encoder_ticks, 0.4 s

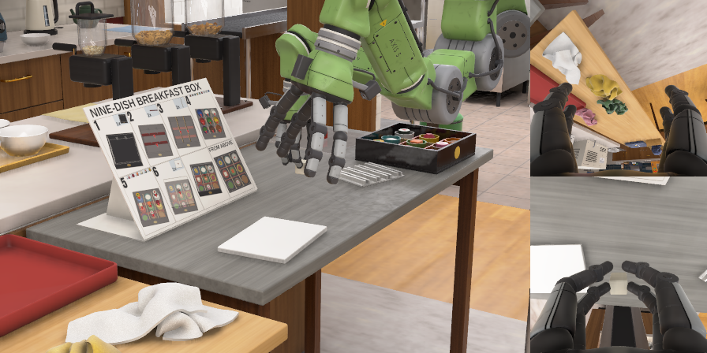R joints -19 -17 64 61 129 137 -115, 461 -64 122, 1 1 -100, -14 -99 -1, 11, tips 18 -15 144, 18 12 144, -18 20 147, -18 -20 147. L joints 74 -9 77 67 127 154 2, 254 633 322, 27 26 -93, -69 72 0, 126, tips 18 74 147, 18 -74 147, -18 -74 147, -18 74 147. Torso joints 796. Base. Camera -78 1765 642, 30 -91 -28, -95 -32 0
1832,1852,2781,2739,3513,3607,745,11,18,-15,144,18,12,144,-18,20,147,-18,-20,147,2892,1943,2924,2811,3494,3800,2068,126,18,74,147,18,-74,147,-18,-74,147,-18,74,147,796,0,0,2048

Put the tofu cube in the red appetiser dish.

2031,1774,2806,2799,3489,3631,786,11,18,-15,144,18,12,144,-18,11,144,-18,-12,143,2892,1943,2923,2812,3494,3799,2069,126,18,74,147,18,-74,147,-18,-74,147,-18,74,147,796,0,0,2048
